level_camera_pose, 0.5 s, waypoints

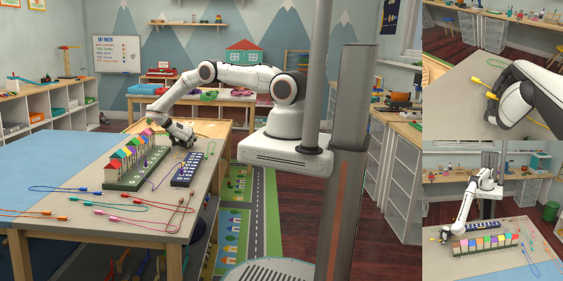R -144 578 1876, -2 88 47, 100 1 3, 7, tips 24 46 154, 25 88 156, 8 62 105, -14 57 94, -31 55 85. Base. Camera 1338, 0 28 96, 100 -2 0
R464644719498588547600501503007t500500500i500500500m500500500r500500500l500500500 B500500500

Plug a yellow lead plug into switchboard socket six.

R464645719497588547600501504001t500505500i500499501l501500500
